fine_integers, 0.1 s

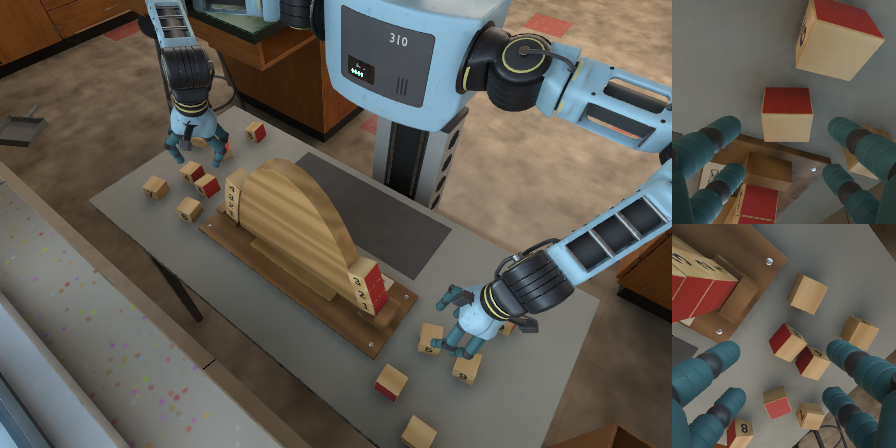R 399 -268 951, 4 -23 -97, 63 -75 20, 56, tips 18 -36 131, 19 36 131, -19 36 131, -19 -36 131. L 371 342 845, 12 -32 -94, 93 37 -1, 56, tips 18 36 131, 19 -36 131, -19 -36 131, -19 36 131. Base. Camera 715 360 1520, -48 -38 -79, -61 79 -1
39890,-26766,95105,27440,9744,-578,5580,1843,-3628,13081,1857,3571,13111,-1857,3553,13111,-1857,-3560,13114,37074,34210,84483,16007,23547,-2885,5598,1849,3630,13074,1857,-3588,13105,-1857,-3579,13110,-1857,3586,13089,0,0,0

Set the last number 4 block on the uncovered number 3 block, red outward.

38357,-31496,90984,24635,14904,-1507,5616,1843,-3634,13126,1857,3611,13113,-1857,3571,13114,-1857,-3589,13117,37368,34242,84112,15995,23547,-2822,5615,1849,3652,13076,1857,-3630,13107,-1857,-3620,13113,-1857,3626,13091,15,7,5
